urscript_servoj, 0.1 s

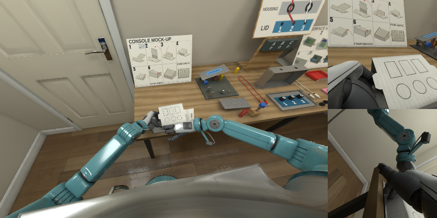R joints 20 51 -51 111 84 -29 -67, 372 -108 816, 30 31 -90, 7 93 35, 0, tips 64 96 80, 23 80 105, 5 84 111. L joints 19 16 -48 102 15 -42 68, 435 -58 835, -2 -74 -67, -100 1 1, 18, tips 17 -24 124, 17 -71 125, 6 -44 73. Torso joints 326. Base. Head -10 54. Camera 132 -12 1373, 58 -10 -81, -17 -99 0
servoj([0.3538, 0.8844, -0.8833, 1.9447, 1.4696, -0.5066, -1.1723]) # right
rq_move(255) # right
set_thumb([0.064, 0.096, 0.080]) # right
set_index([0.023, 0.080, 0.105]) # right
set_middle([0.005, 0.084, 0.111]) # right
servoj([0.3384, 0.2773, -0.8322, 1.7752, 0.2686, -0.7248, 1.1799]) # left
rq_move(207) # left
set_thumb([0.017, -0.024, 0.124]) # left
set_index([0.017, -0.071, 0.125]) # left
set_middle([0.006, -0.044, 0.073]) # left
set_torso([0.326])
set_base([0.000, 0.000, 0.0000])
set_head([-0.1727, 0.9422])

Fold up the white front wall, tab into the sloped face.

servoj([0.3709, 0.8677, -0.8831, 1.9132, 1.4702, -0.5168, -1.1679]) # right
set_thumb([0.064, 0.096, 0.079]) # right
set_middle([0.003, 0.085, 0.113]) # right
servoj([0.3321, 0.2700, -0.8306, 1.7571, 0.2762, -0.7246, 1.1866]) # left
rq_move(194) # left
set_thumb([0.015, -0.020, 0.125]) # left
set_index([0.015, -0.073, 0.125]) # left
